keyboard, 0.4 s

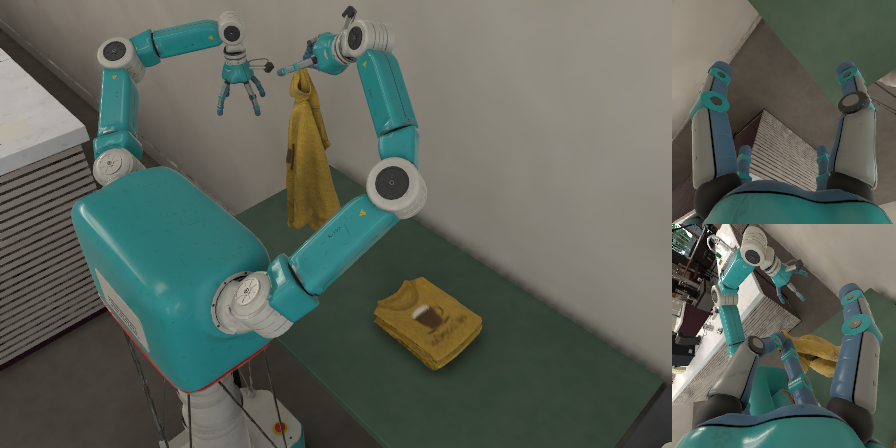R -62 546 1138, -57 50 65, 33 87 -37, 0, tips 0 -7 125, 75 0 122, 0 3 127, -75 0 122. L -272 796 1405, 0 100 0, 69 0 -73, 126, tips 0 73 123, 73 0 123, 0 -73 123, -73 0 123. Base. Camera 1929, -1 67 74, 100 1 0

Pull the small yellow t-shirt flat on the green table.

-
